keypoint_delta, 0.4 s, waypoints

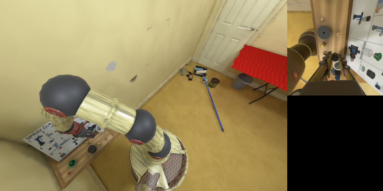R -399 832 242, 12 98 13, -78 1 62, 23. Base. Camera 956, 0 80 60, 100 0 0

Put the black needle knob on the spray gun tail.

R477508489576432603584451572 B500500500
